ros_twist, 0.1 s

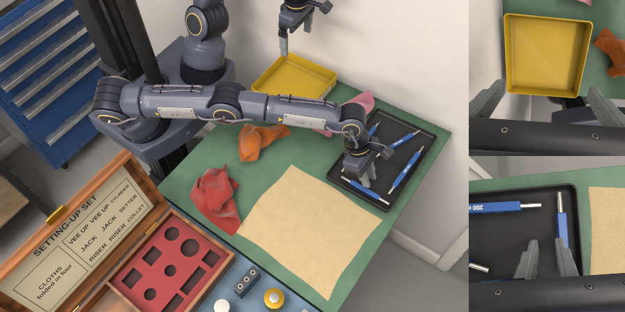R 726 86 38, 37 0 -93, 0 -100 0, 22. L 355 271 228, 0 0 -100, 0 -100 0, 110. Camera 889 -548 1091, -41 38 -83, 78 62 -10

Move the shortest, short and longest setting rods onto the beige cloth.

right_twist: {linear: {x: -0.001, y: -0.045, z: 0.003}, angular: {x: 0.00, y: 0.00, z: 0.00}}
right_gripper: {position: 0.022}
left_twist: {linear: {x: 0.000, y: 0.000, z: 0.000}, angular: {x: 0.00, y: 0.00, z: 0.00}}
left_gripper: {position: 0.110}
